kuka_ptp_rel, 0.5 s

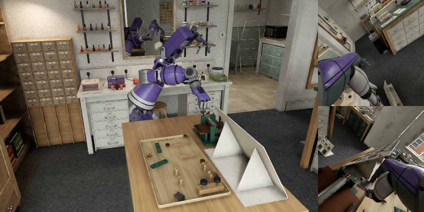R joints 89 112 -52 94 75 -71 46, 343 -666 1054, 1 -1 -100, 54 -84 1, 9, tips 15 31 124, 15 64 125, 7 45 62, -10 43 56. L joints 146 78 -62 112 84 -114 47, 402 381 1206, 0 0 -100, -94 -34 0, 96, tips 15 12 123, 21 -106 124, 4 -106 125, -13 -107 122. Torso joints 375. Base. Camera 241 -1890 1580, -11 92 -37, 99 11 -2

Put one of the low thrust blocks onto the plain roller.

R: PTP_REL {A1 -2.97, A2 -5.20, A3 3.96, A4 -2.42, A5 -4.71, A6 -3.72, A7 5.81}
R: GRIP(0.0)
L: PTP_REL {A1 -0.04, A2 -0.12, A3 -0.06, A4 -0.13, A5 -0.09, A6 0.05, A7 -0.03}
